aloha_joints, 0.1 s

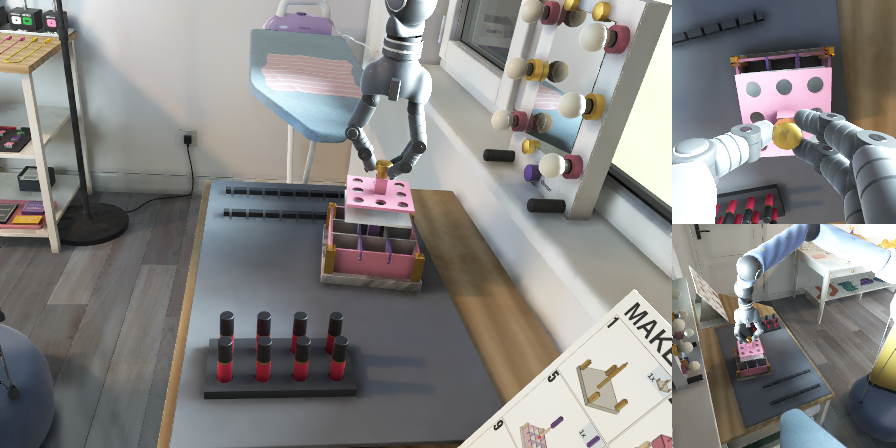R joints -6 109 -6 83 -80 20 146, 536 -902 970, 0 1 -100, 48 -88 -1, 17, tips 0 -20 177, 15 19 178, -15 19 177. Torso joints 608. Base. Camera -220 -1343 1337, 71 49 -50, 61 -78 11
[-0.104, 1.903, -0.112, 1.453, -1.389, 0.354, 2.550, 0.11, 0.000, -0.020, 0.177, 0.015, 0.019, 0.178, -0.015, 0.019, 0.177, 0.608, 0.000, 0.000, 0.000]

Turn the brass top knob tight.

[-0.106, 1.903, -0.111, 1.450, -1.388, 0.353, 2.556, 0.06, 0.000, -0.021, 0.177, 0.015, 0.020, 0.178, -0.015, 0.020, 0.177, 0.608, 0.000, 0.000, 0.000]
